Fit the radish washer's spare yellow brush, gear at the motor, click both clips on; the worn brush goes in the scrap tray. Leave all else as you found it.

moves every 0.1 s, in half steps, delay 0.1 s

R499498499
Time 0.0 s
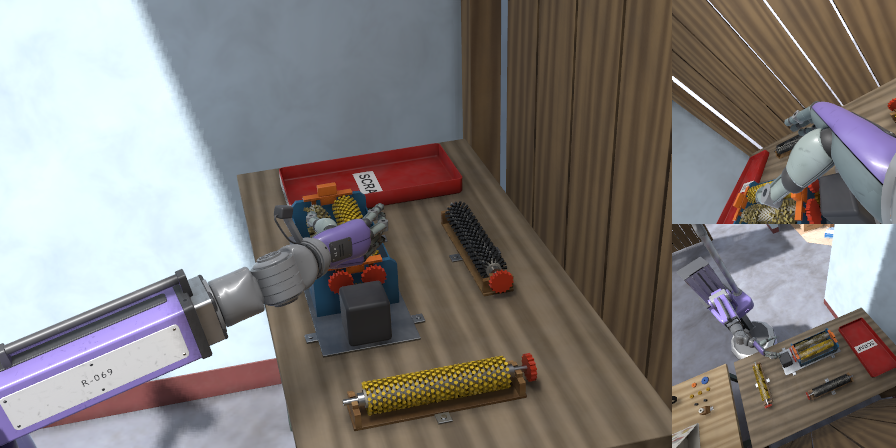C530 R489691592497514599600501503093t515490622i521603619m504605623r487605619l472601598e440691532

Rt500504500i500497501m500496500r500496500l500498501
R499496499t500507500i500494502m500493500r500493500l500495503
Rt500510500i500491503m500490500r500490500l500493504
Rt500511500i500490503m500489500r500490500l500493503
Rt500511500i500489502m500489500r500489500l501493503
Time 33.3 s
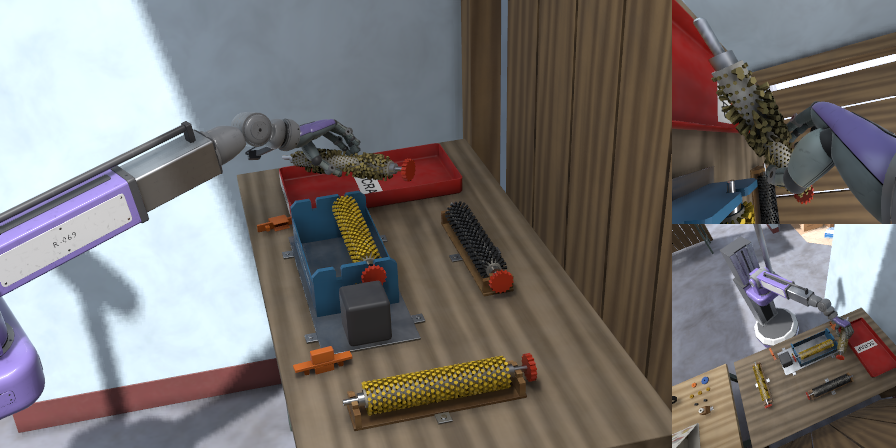C530 R488718699565576493545469584047t515517622i522579623m504579623r488574619l473575607e425689662

R537528587497460508500
R534530587497460508500
R532534584499458508500
R526538581499460508500
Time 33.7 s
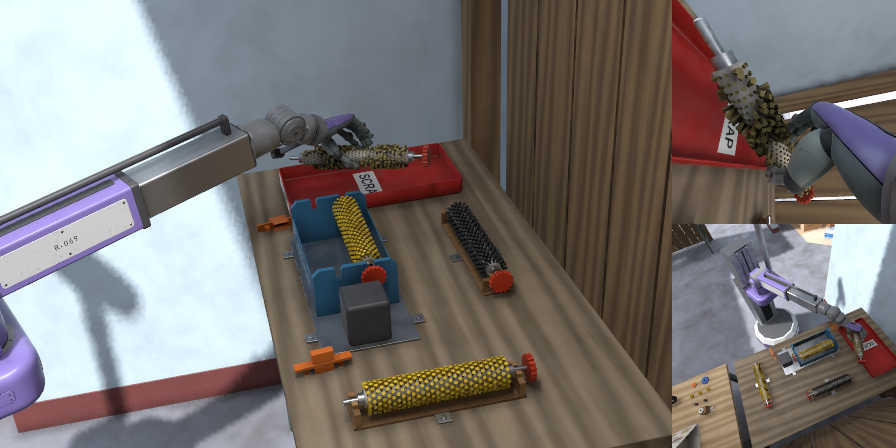C530 R495725718561579507522475594047t515517622i522579623m504579623r488574619l473575607e441692672

R521540572501462507500
R512540553501472504500
R508534530500482503500
R502520511
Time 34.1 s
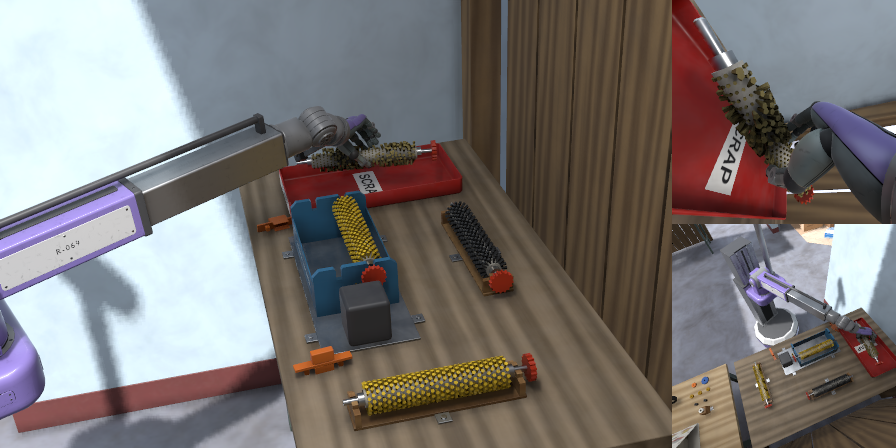C530 R499733733554582520500476597047t515517622i522579623m504579623r488574619l473575607e455698681

R500506503501496501500
hold
R499496496
hold
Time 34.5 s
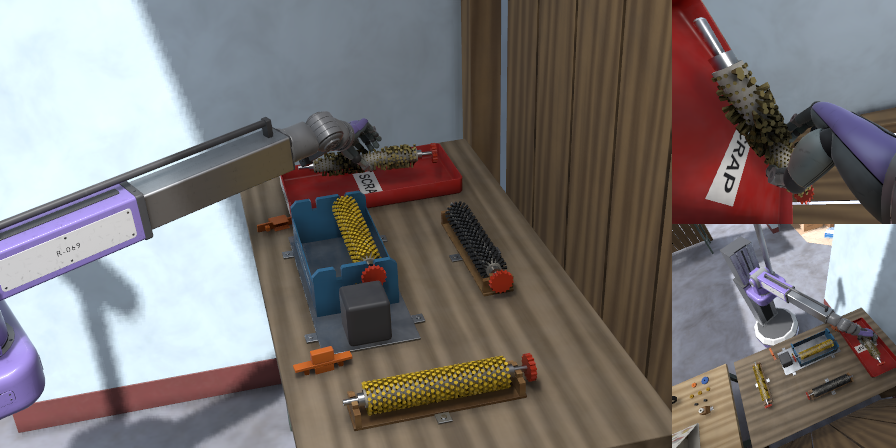C530 R500736735552582523496476597047t515517622i522579623m504579623r488574619l473575607e457700682

hold
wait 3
R499508499
R499524499
R499540499
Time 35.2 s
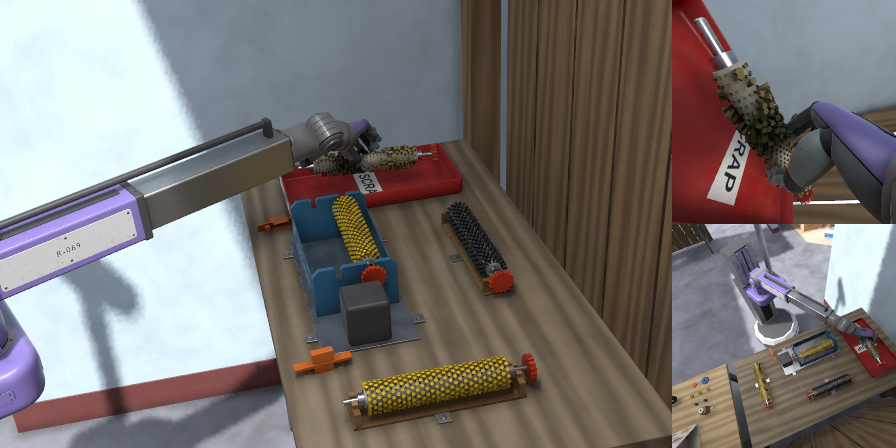C530 R500737735552582523496476597047t515517622i522579623m504579623r488574619l473575607e457701681

R497546497
R497540497499500501500
R499526496
R500510497
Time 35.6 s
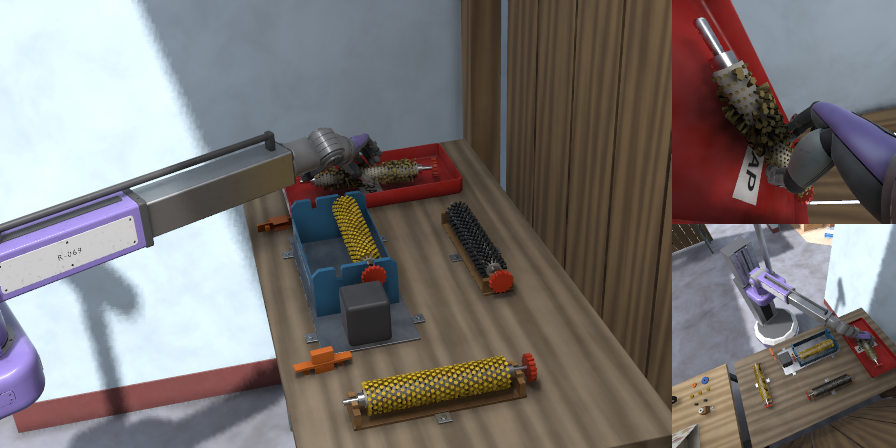C530 R500746735552582523496476597047t515517622i522579623m504579623r488574619l473575607e457709682

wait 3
R499498499t500514497i499492499m500496499r500499500
Rt500501500i500501500m500501500r500500501
Rt500499500r500501500l500501500
Rm500501500
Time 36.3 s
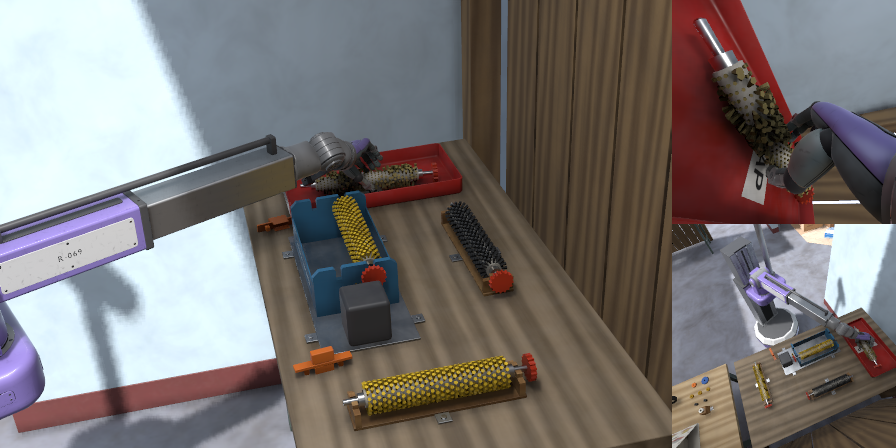C530 R500748735552583522496476597049t515515622i522580623m504580623r488574620l473575607e457710682

Rt500500499i500501500m500501500r500501499l500502500
Rt500499500m500501500r500502500l500502500
Rt500495500i500505500m500505500r500505500l500505499
Rt500494500r500509500l500506499
R496490496t500496500i500504500m500505500r500508500l500507498
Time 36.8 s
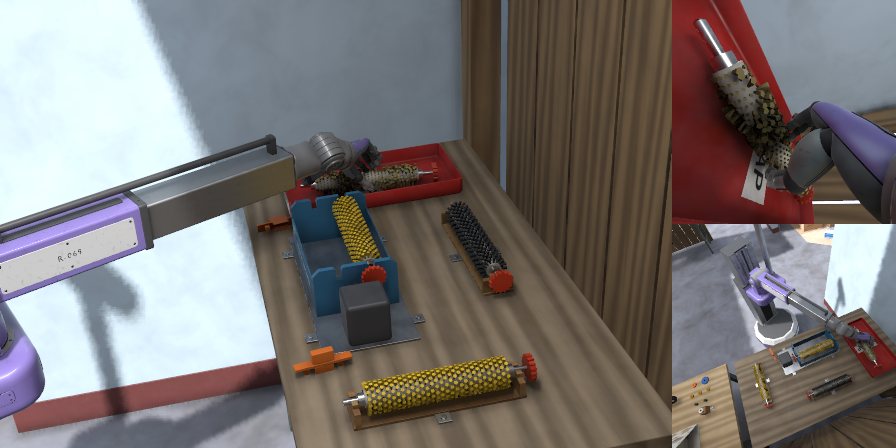C530 R500748735552583522496476597054t515513622i522582623m504582623r488577619l473578607e457710682

R492476494t500497500i499504500m500505500r500508500l500508498
R488464489i499502500m500503500
R488456484m500501500
R499454466499500496500m500499500
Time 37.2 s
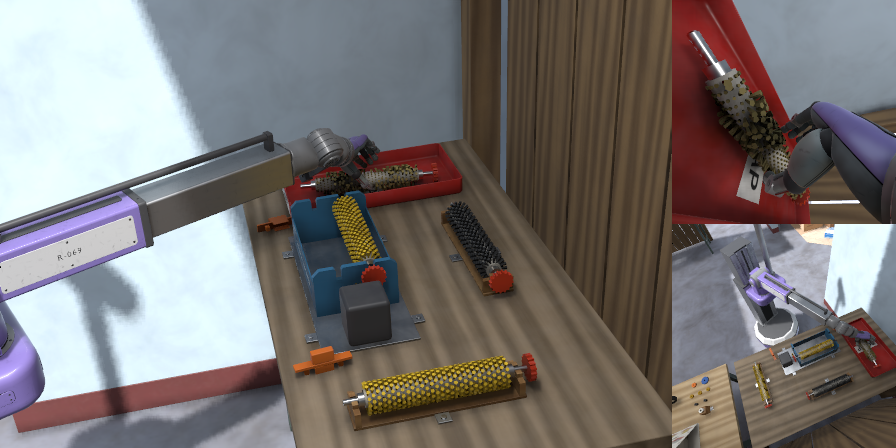C530 R498745734552583522496477597065t515508622i521588623m504588623r488587619l473587605e456707681

R514456440493500493500
R528462417489500488500
R534466403487500488500
R536472396485500489500
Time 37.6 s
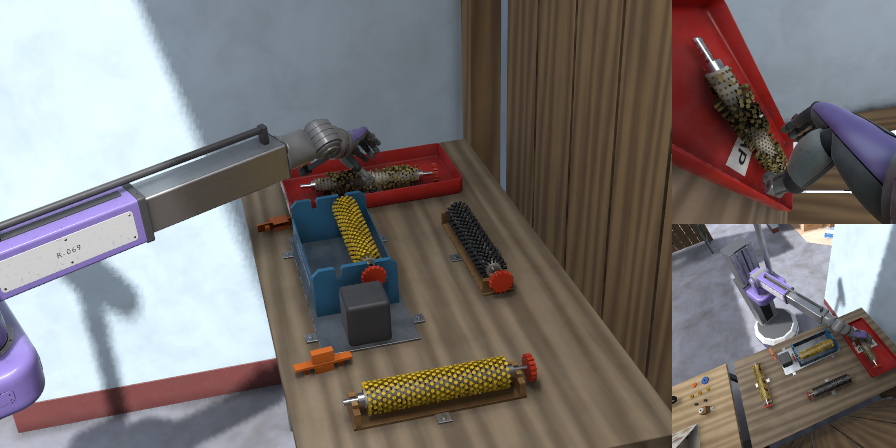C530 R501736724556581519495480598065t515508622i521587623m504587623r488588619l473588604e456700673

R536474393486500491500
R535476392486498491500
R534480390486498491500
R531482390485500492500
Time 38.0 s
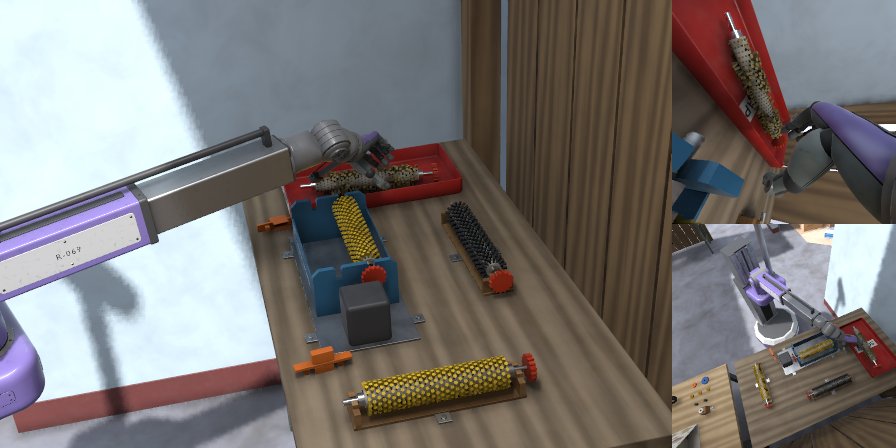C530 R509731700562578511493491599065t515508622i521587623m504587623r488588619l473588604e461693653

R527484388486500493500
R524484388485498495500
R523486387485498495500
R521488388486500496500
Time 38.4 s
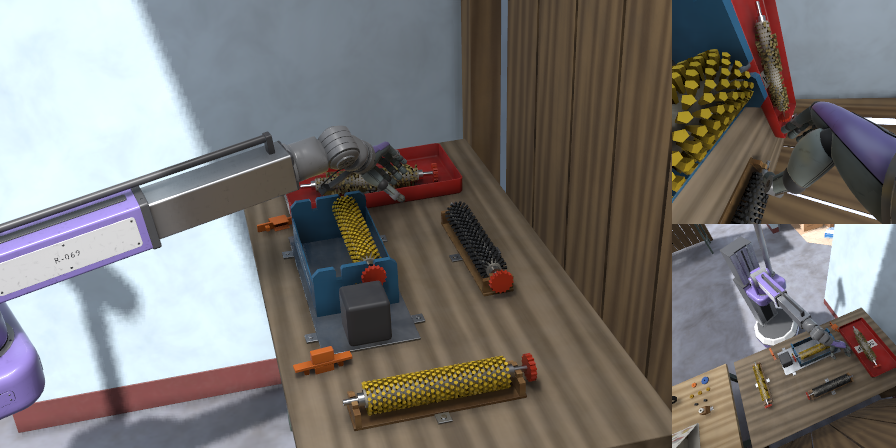C530 R514728680565576505492500600065t515508622i521587623m504587623r488588619l473588604e463690641

R520490386486500496500
R517490386486500499500
R513492385486498499500
R510494384486498499500
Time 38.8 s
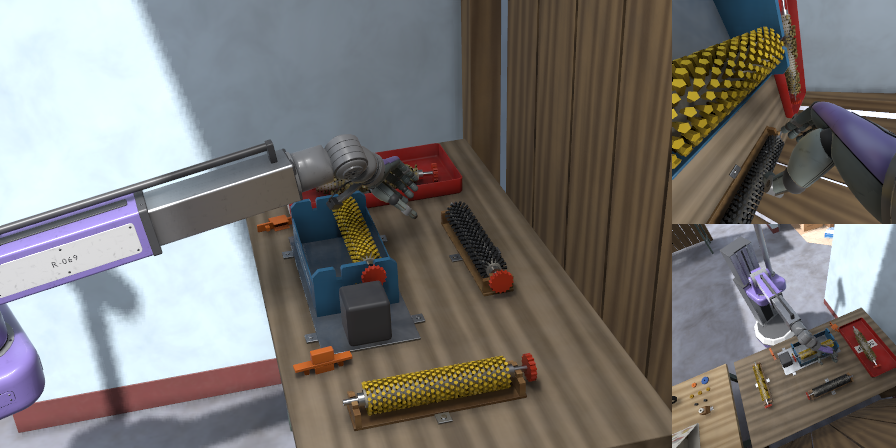C530 R519726655567574498491511599065t515508622i521587623m504587623r488588619l473588604e467686620

R509496386486500499500
R509496386487500501500
R506498386486500502500
R503498383486500502500
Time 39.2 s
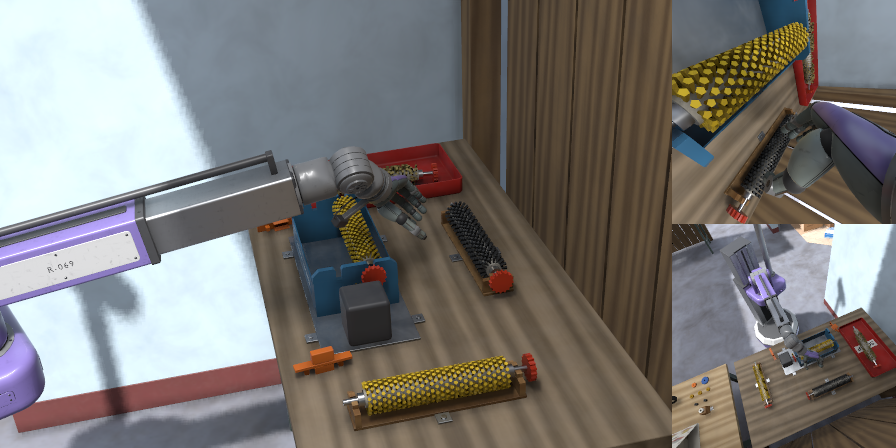C530 R521726631567574492490520597065t515508622i521587623m504587623r488588619l473588604e468684603

R499500384487500503500
R499500384487500503500
R497502385487502503500
R496502386487502503500
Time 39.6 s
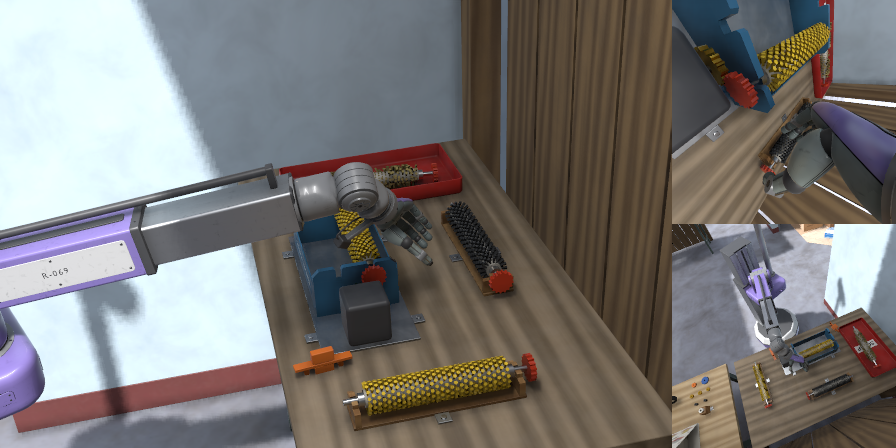C530 R521726611566574487489527596065t515508622i521587623m504587623r488588619l473588604e469683591

R493504386487502503500
R490506386487500506500
R489508387487500506500
R489508387487502506500
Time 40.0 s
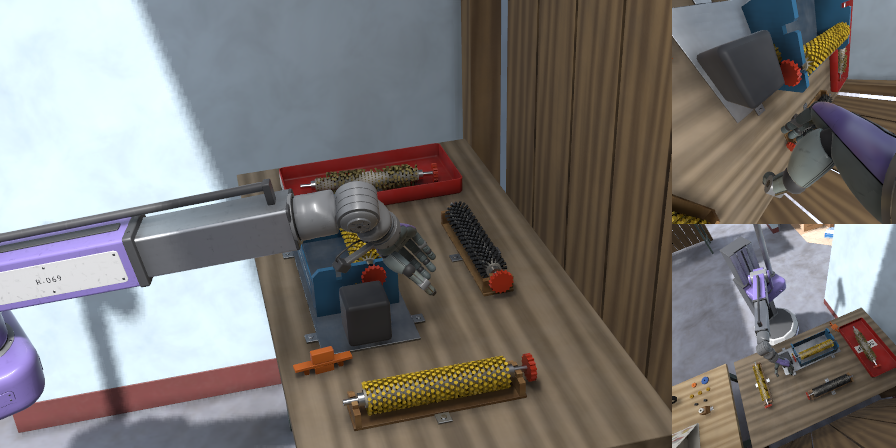C530 R520727588564574480488535593065t515508622i521587623m504587623r488588619l473588604e469682574

R487510389487502506500
R486514390487502506500
R488520396488502505500
R493522413491502505500
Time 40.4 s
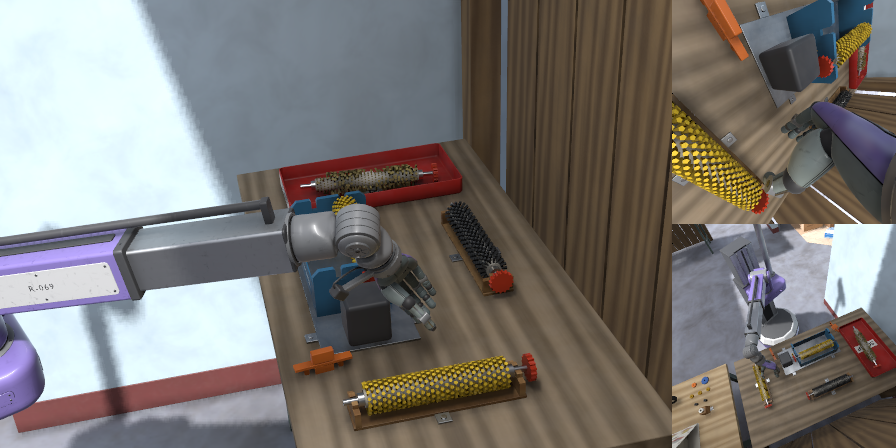C530 R517731562560575472487543589065t515508622i521587623m504587623r488588619l473588604e469683555

R497522439493502504500
R501518467
hold
hold
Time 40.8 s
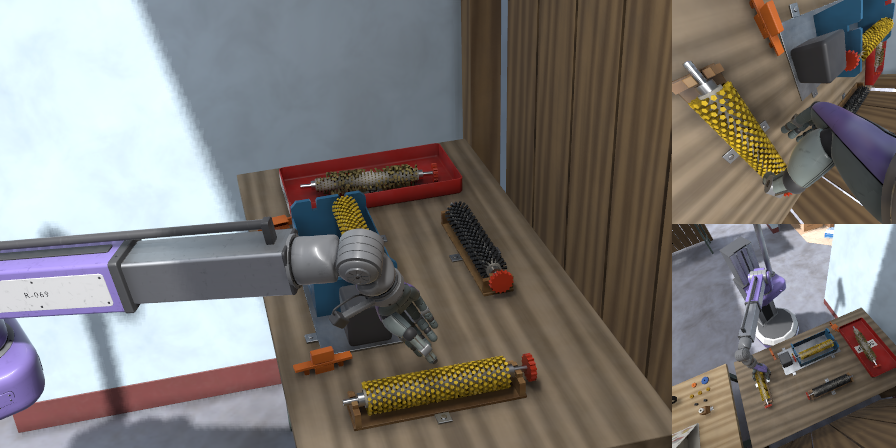C530 R517735551558575469487546588065t515508622i521587623m504587623r488588619l473588604e470686549

R499498501
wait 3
R499498501
R498498504
hold
hold
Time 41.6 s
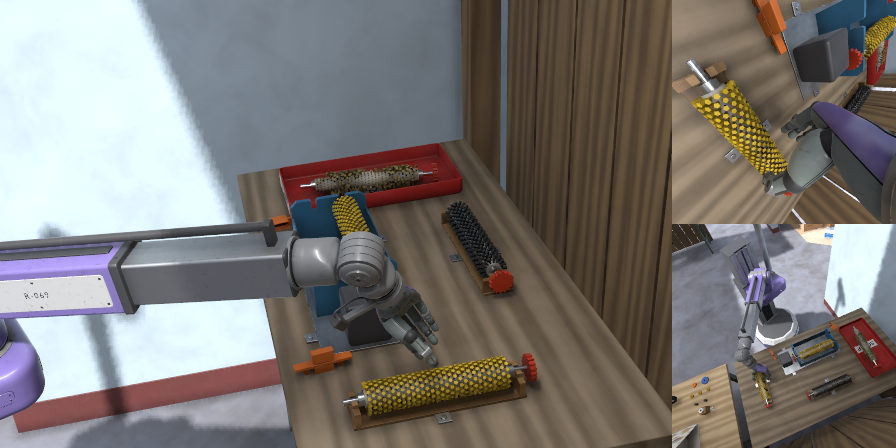C530 R517735551558575469487546588065t515508622i521587623m504587623r488588619l473588604e470686549

hold
R502510493500496500500
R507524486497494500500
R514536485
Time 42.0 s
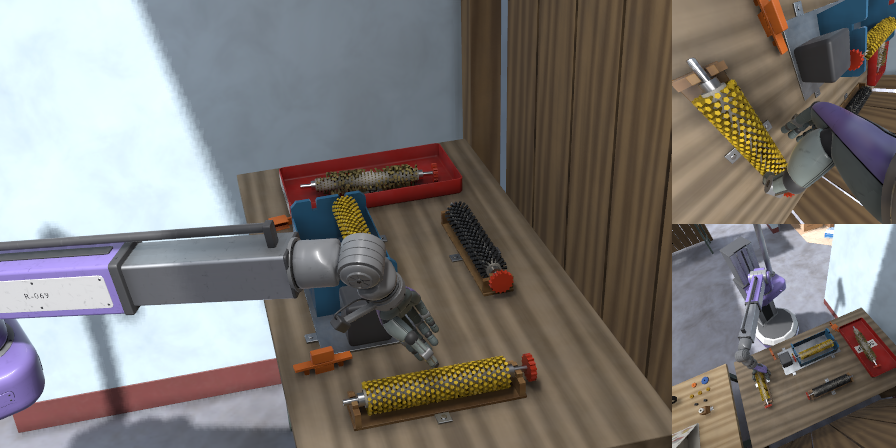C530 R517737551559575470486547587065t515508622i521587623m504587623r488588619l473588604e470686549

R516540488500498500500
R516540488
R513532491
R507518496
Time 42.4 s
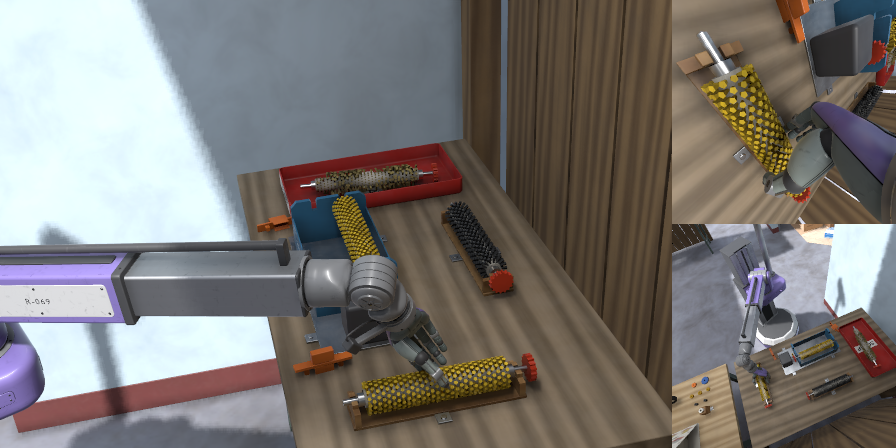C530 R521745548559575470484547587065t515508622i521587623m504587623r488588619l473588604e474694546

hold
hold
hold
Rt500503500i500497500m500496500r500496500l500497501
Rt500505500i500496500m500495500r500495500l500496501
